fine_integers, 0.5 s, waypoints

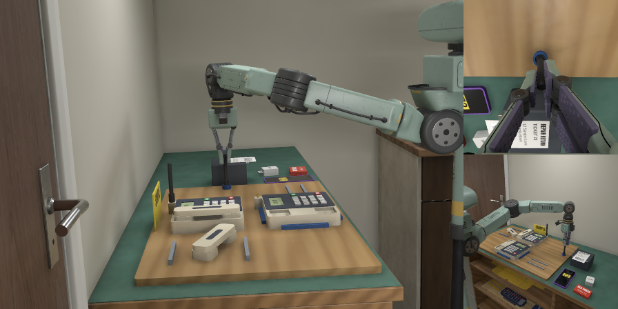R 741 -322 111, 0 0 -100, 100 0 0, 8. Base. Camera 745 1412 436, -1 -98 -18, -100 2 -5
74070,-32176,11147,22192,22231,-72,753,0,0,0

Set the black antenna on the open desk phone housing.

73409,-30373,14461,22089,22320,-33,0,4,0,0
